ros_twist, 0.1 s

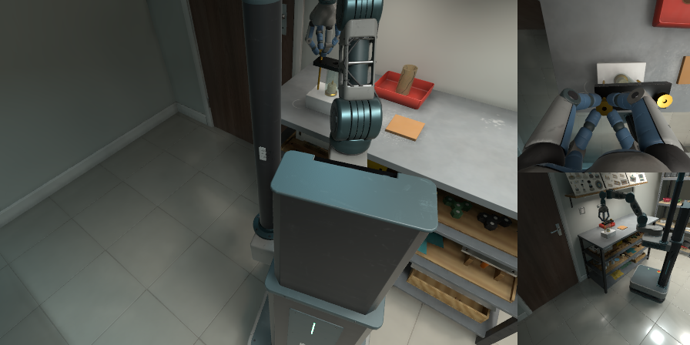R 617 195 1085, 0 0 -100, -88 -47 0, 21, tips 0 -19 157, 20 0 157, 0 21 157, -20 0 157. Base. Camera -452 12 1564, 63 28 -73, 36 -93 -5

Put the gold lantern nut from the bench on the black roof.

twist: {linear: {x: -0.002, y: 0.001, z: -0.020}, angular: {x: 0.00, y: 0.00, z: 0.00}}
gripper: {position: 0.006}
thumb: {thumb_x: 0.000, thumb_y: 0.000, thumb_z: 0.000}
index: {index_x: 0.000, index_y: 0.000, index_z: 0.000}
middle: {middle_x: 0.000, middle_y: 0.000, middle_z: 0.000}
ring: {ring_x: 0.000, ring_y: 0.000, ring_z: 0.000}
cmd_vel: {linear: {x: 0.000, y: 0.000}, angular: {z: 0.00}}
